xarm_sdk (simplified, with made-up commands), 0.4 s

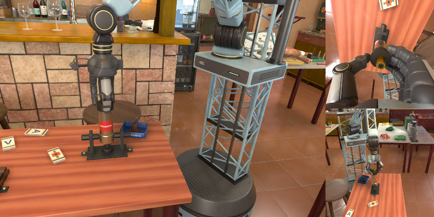R 758 55 217, 1 0 -100, -27 -96 0, 53, tips 0 -36 175, 30 27 176, 0 40 178, -30 28 177. Camera 1057 771 570, -55 -71 -43, -80 59 6
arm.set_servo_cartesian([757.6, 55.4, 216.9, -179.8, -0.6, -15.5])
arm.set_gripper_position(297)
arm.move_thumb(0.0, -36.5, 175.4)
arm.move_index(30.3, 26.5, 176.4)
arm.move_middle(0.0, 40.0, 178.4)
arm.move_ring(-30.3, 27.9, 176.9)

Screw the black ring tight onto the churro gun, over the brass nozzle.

arm.set_servo_cartesian([758.2, 52.9, 216.5, -179.8, -0.1, -56.4])
arm.set_gripper_position(215)
arm.move_thumb(0.0, -23.8, 172.2)
arm.move_index(30.3, 26.4, 176.4)
arm.move_middle(0.0, 25.9, 176.0)
arm.move_ring(-30.3, 26.5, 176.2)
